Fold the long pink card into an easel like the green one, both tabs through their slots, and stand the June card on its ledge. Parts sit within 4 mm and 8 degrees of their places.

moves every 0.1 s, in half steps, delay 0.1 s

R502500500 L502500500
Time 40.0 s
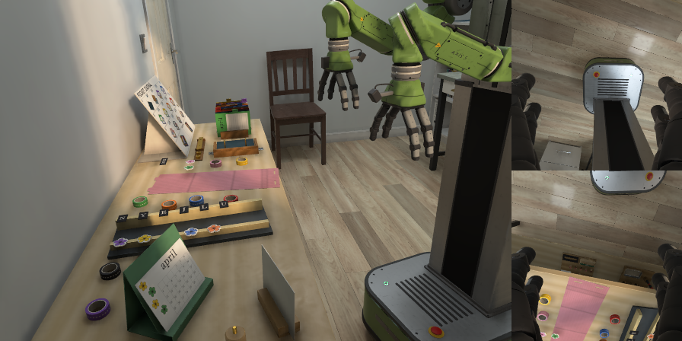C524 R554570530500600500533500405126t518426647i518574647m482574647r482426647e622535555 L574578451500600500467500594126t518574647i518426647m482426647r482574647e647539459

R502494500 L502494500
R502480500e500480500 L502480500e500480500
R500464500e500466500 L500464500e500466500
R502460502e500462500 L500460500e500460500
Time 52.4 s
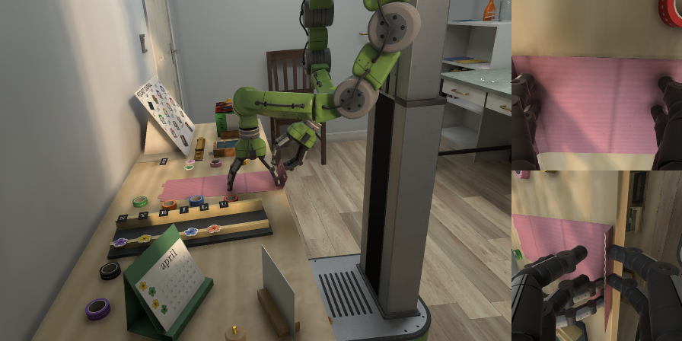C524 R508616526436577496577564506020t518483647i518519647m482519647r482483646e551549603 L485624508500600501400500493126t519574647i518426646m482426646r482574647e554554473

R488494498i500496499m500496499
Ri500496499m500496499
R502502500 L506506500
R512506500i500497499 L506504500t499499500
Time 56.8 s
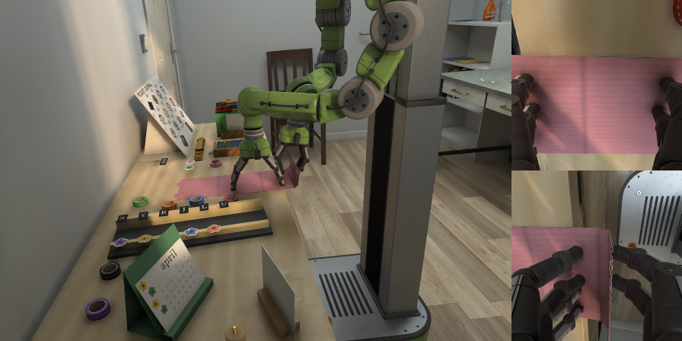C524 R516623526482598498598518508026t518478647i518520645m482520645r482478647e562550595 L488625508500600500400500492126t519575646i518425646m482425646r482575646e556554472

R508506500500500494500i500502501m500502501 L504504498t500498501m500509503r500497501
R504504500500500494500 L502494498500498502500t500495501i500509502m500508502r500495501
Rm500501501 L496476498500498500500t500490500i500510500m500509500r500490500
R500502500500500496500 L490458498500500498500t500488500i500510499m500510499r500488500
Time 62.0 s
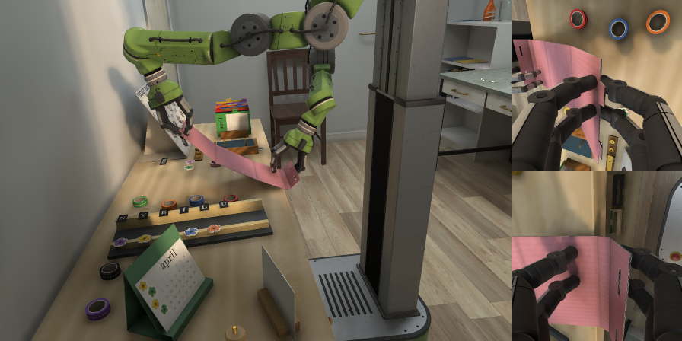C524 R508625529453588496588547507038t518473647i518527647m482527647r482473646e560549601 L438578503532595503406532493000t519507646i518493646m482494646r482507646e493515485

R484494496504502460500 L496512500
R484496498504500460500 L500510500500500504500
R484498498504500460500r500499501 L504506500500500504500
R482500498504500462500 L514500500500500506500
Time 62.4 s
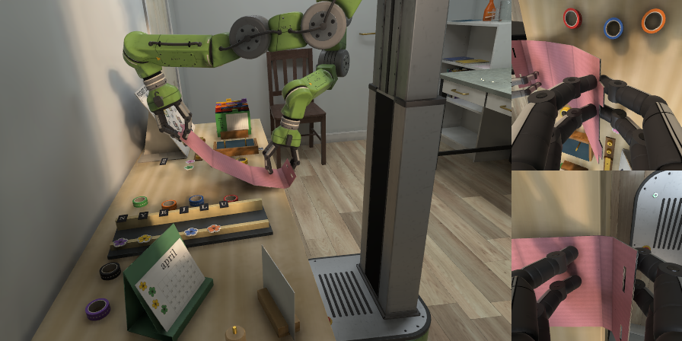C524 R505624528480598498598520508038t518473647i518527647m482527647r482474646e564551588 L437581504530595502405530493000t519506646i518493646m482494646r482507646e494517485

R484502496504500466500 L526490502500500506500
R486502498504500476500 L540474504500500506500
R486500498502500486500 L548464503500500508500
R488502500502500492500r500498501e488504486 L554460503498500514500e572498493
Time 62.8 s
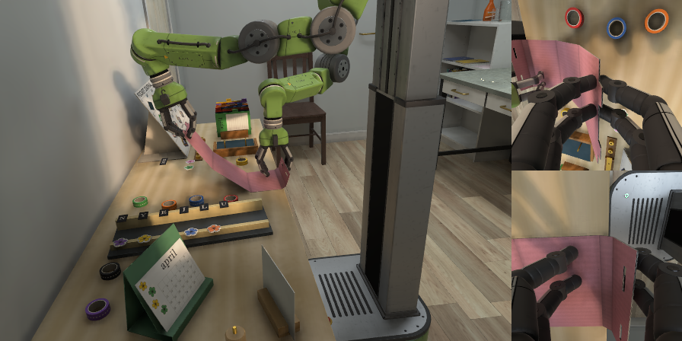C524 R502624528501600500600499507038t518473646i518527647m482528647r482474646e559553578 L442578504526597502404526493000t519506645i518493646m482494646r482506646e503519484

R490502500e492506490 L560462505498502518500e582500491
R492504500502500498500 L568464505498502520500t500489495
R494506498502500498500m500498500r500497501 L576470505498500520500
R496506500502500498500r500496501 L588472507498500520500
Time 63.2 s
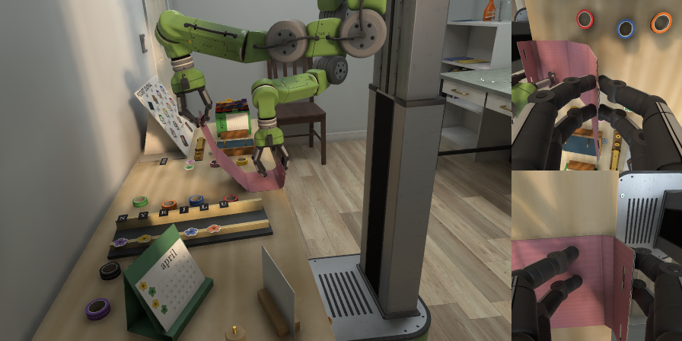C524 R500623528504600500600496507037t518474646i518528647m482529647r482475646e557554576 L455570505512599501401512493000t519505645i518493646m482494645r482506645e523521482

R498506500t500498501m500497499r500495501e496502498 L596478507498500522500e610538479
Rm500496499e498496498 L594486507498500522500e606546475
Rt500497501i500498499r500494502 L582494505498502520500
Rm500496499 L558500503498502516500
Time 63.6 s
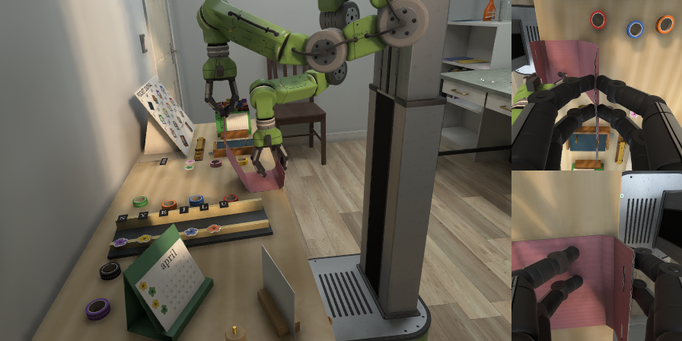C524 R500623528505600500600495507038t518474646i518528647m482529647r482475646e556553576 L473565506494600500400494492000t519505645i518493646m482494646r482506645e544529477

Ri500499500m500496499r500494502 L532510500498500514500
Rm500496499 L510522498500500512500
L496534496500502510500
L486548496500502510500t500491496
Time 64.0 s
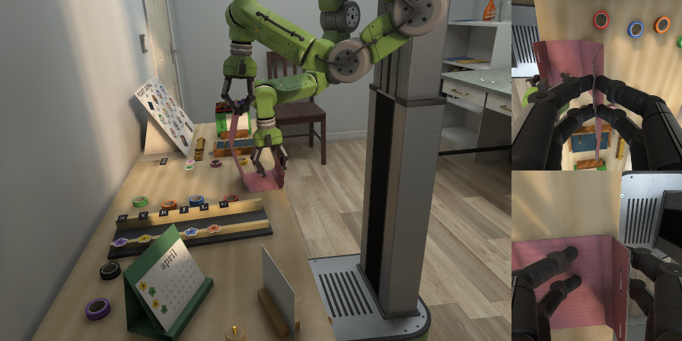C524 R500623527504600500600496508038t518473647i518527647m482527646r482474647e556553576 L478567507484599499402484492000t519504645i518493646m482494646r482506645e551535474

L482562496498500510500
Rr500494501 L478572496498500508500i500522488m500519489
L476576498500502508500
L472580496500502508500
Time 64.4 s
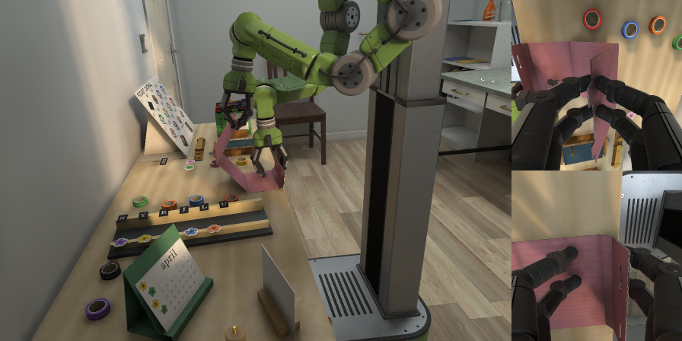C524 R500623527504600500600496508038t518473647i518527647m482527646r482474646e557553576 L474579506477597498403477492000t519504645i518492647m482493646r482506645e553542473

Rm500496500 L474582498500502506500
L478578498500500506500t500493497i500523487m500521488
L486566498500500504500
L496546500500502502500
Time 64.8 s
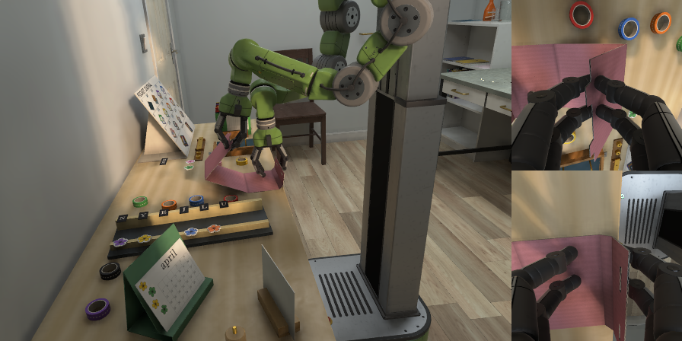C524 R500623527504600500600496508038t518472647i518527647m482527647r482473646e557553576 L469592506472596498404472492000t519504645i518492647m482493646r482506645e553547473

Rm500497499 L502526500
Rt500500501 L502510500500502496500
Rr500494502 L494492500500502490500t500495498i500516492m500514493r500488495
L476470498500500484500t500499500i500504499m500503499r500497499
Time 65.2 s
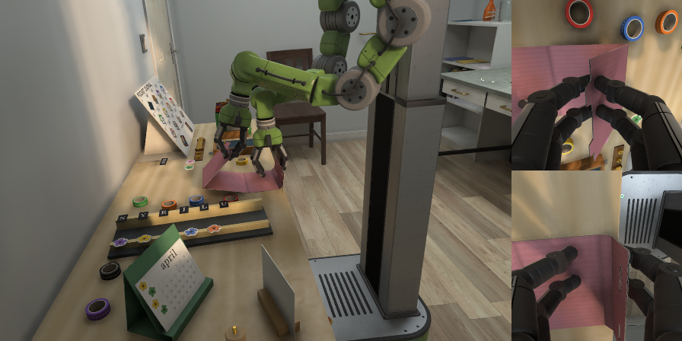C524 R500623527504600500600496508038t518472647i518527647m482527647r482473646e556553576 L468598506472596498404472493000t519504645i518492647m482493647r482507645e553548473

L458450498502500480500t500501500i500499500m500499500r500501500
R502508502500500498500 L442442497502500480500t500502500i500499500m500499500r500502500
Rr500495501 L436446497502502482500t500502500i500498499m500498499r500503500
L444458497500502486500t500503500i500498499m500498499r500503500
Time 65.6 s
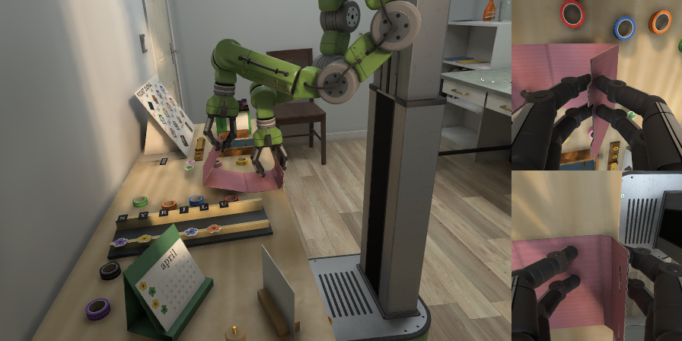C524 R500623527504600500600496508038t518473647i518527647m482526647r482472647e557553576 L459588505484599499402484492000t519506645i518490648m482491647r482508645e537542479

Rt500500499m500498499r500496501 L458468496500500492500t500508500i500493499m500493499r500507500
L474470496t500509501m500493500r500507501
L486464498t500503501i500501499m500499500r500502501
L500458500t500495500i500510498m500508498r500494499
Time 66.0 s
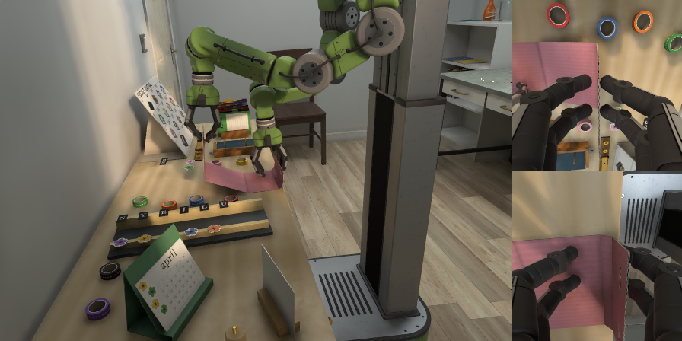C524 R500623527505600500600495508038t518473646i518527647m482527646r482472646e557553576 L451581504489599499401489493014t519514645i518484647m482485646r482514646e528537481

L510456500500500500500t500499501i500503500m500502500r500499501
L522470502500500496500
L534486502500500494500t500496498i500506497m500507497r500493497
L548496503500500492500t500498501i500500501m500501501r500498501
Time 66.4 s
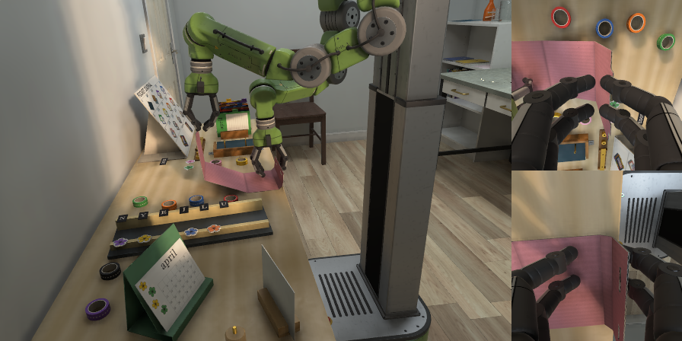C524 R500623527505600499600495508038t518473646i518527647m482527646r482472646e557553576 L454574505491600499401491492007t519512646i518489646m482489646r482512646e530534481

Rt500501501r500497502 L560500505502500488500t500495498i500507497m500506498r500493497
Rm500498500 L566500505502500486500t500492497i500512495m500511496r500488495
L566504503502500484500t500501500i500498501m500498501r500502501
Rr500497501e498504498 L560516503500500484500e530486492
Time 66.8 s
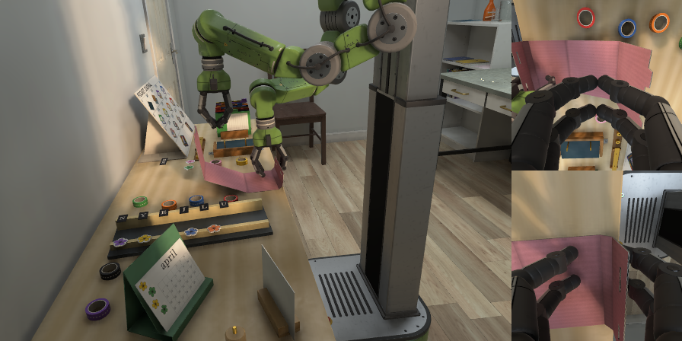C524 R500623527505600499600495508038t518473647i518527647m482527646r482473647e557553576 L464574506497600500400497492000t519507645i518494644m482493645r482506644e535534480

L554536505500500482500
L550568503502500482500t500501501
L546594503502500482500
L538608502502500484500
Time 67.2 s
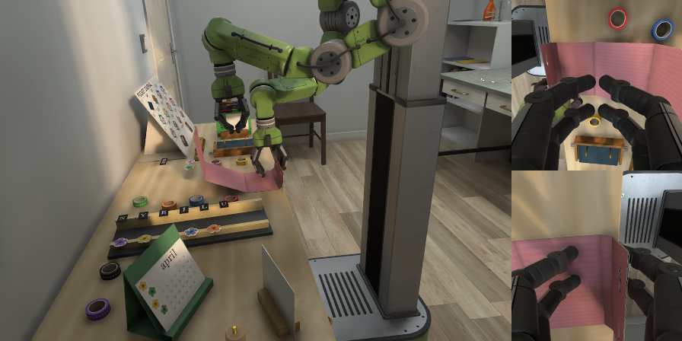C524 R500623527504600500600496507038t518473647i518527647m482527647r482473647e557553576 L478584506510599501401510492003t519510646i518490646m482490646r482510646e542537477

L526608502502500484500
L518606500502500486500
L512600500502500486500
Rt500500499 L508586500502500488500
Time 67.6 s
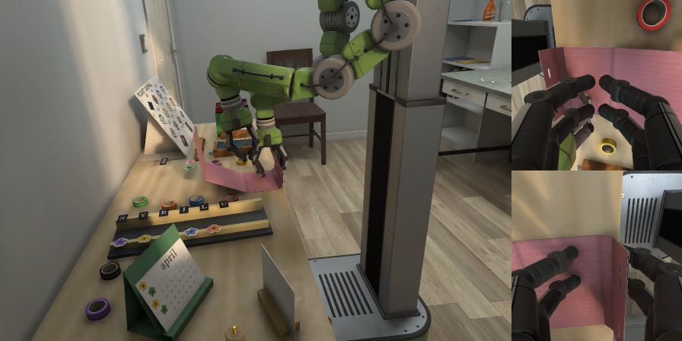C524 R500623527504600500600496507038t518473647i518527647m482527647r482473647e557553576 L483606507522598501403522493004t519510647i518490646m482490646r482510647e540545478

L504564500502500492500
L502534500
L502510500
Rr500498501
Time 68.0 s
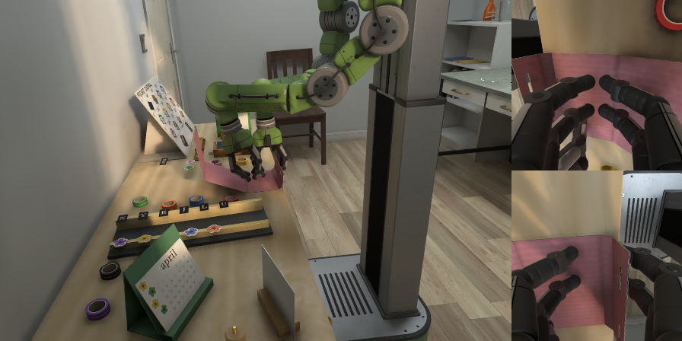C524 R500623527505600499600495507038t518473646i518527647m482527647r482473646e557553576 L484617507527596502404527493004t519510647i518490646m482490646r482510647e538547478

hold
Rr500498501
L500500500
L500502500
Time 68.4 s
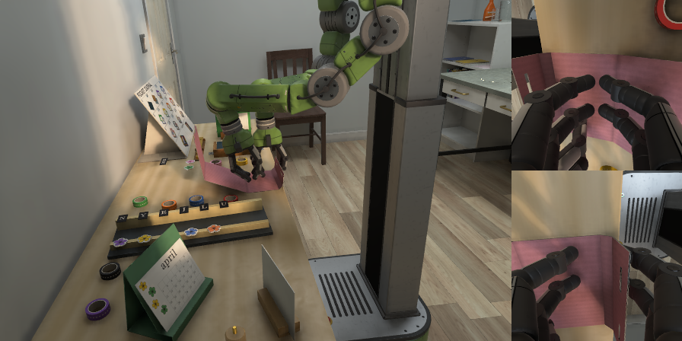C524 R500623527505600499600495507037t518473646i518527647m482527647r482472646e557553576 L484617507527596502404527493004t519510647i518490646m482490646r482510647e538547478

hold
hold
hold
R504506502502496500500r500499501 L504508498500496500500
R504506502502492500500 L506516496500494498500
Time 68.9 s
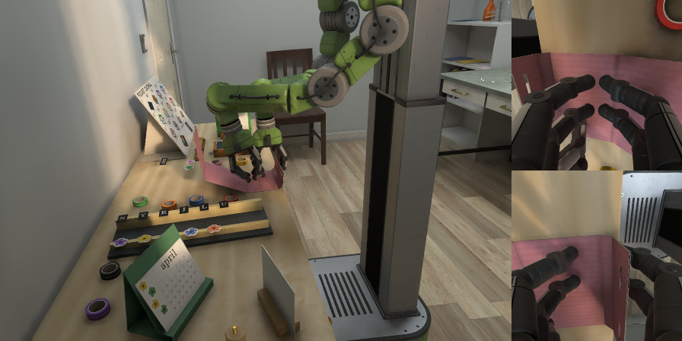C524 R500623527505600499600495508037t518473646i518527647m482527647r482472646e557553576 L484618507527596502404527492004t519510647i518490646m482490646r482510647e539547478

L506524498500494498500
R508502502502496502500 L504526498
R514490504500498508500m500498499 L502526498500498500500
R520478504500498514500r500500501 L502522500
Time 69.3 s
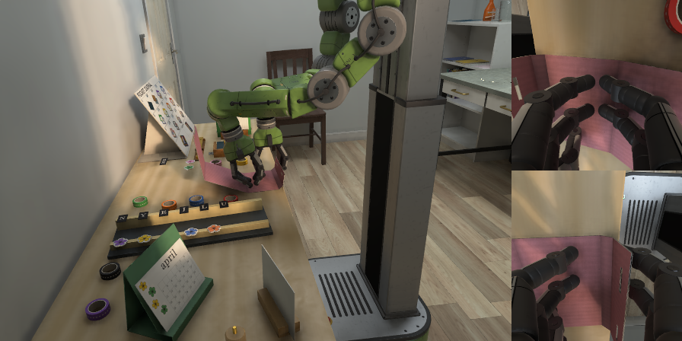C524 R501623528502600500599498511038t518473646i518527647m482526646r482471647e558553577 L485623506528596503405528489003t519509646i518490646m482490646r482510647e538549478

R526468506498498522500m500500499r500501500 L502512500
R528466506498500526500t500502501i500497500m500498501r500504500 L506510500t500504501
R528468506496500526500t500507501i500491500m500493501r500510500 L508510500t499505502
R524470504496500526500t500511500i500488500m500490501r500514499 Lt499506503r500504502
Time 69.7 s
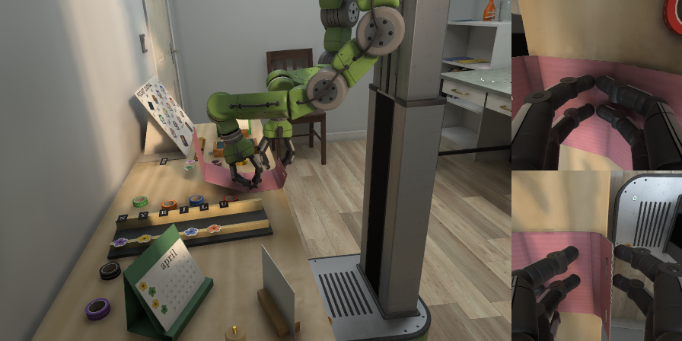C524 R505616529486599498598514512033t518475647i518524647m482524647r482474647e565550588 L484624507527596503404527489000t519506644i518490646m482490646r482507645e538549478

R522474504496500528500t500503499i500496499m500497499r500505498 Lt499507503
R522478502496500530500t500508497i500489496m500489496r500512496 Lt500508504r500505503
R522486502496500530500t500504500i500497500m500496500r500503500 Lr500506503
R524492502496500530500t500505500i500493499m500493499r500507499 Lt500509504r500507503
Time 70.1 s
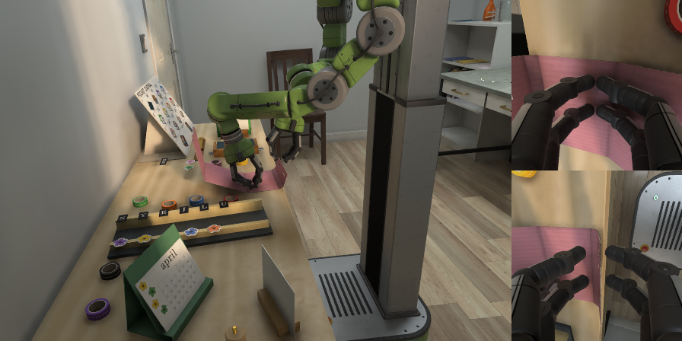C524 R509611529465594496593535511013t518485645i518514645m482514645r482486645e564547601 L484624507527596503404527489000t519506645i518490646m482490646r482507645e538549478

R530504500496500528500t500507498i500489496m500489496r500511496 Lt499510504r500507503
R534516496496500528500t500499501i500501501m500501501r500499501 Lr500507503
R530524490496500526500t500503499i500496499m500496499r500504499 Lt499511504r500508503
R522528486496500520500t500497502i500507503m500507503r500493503 Lt499511505
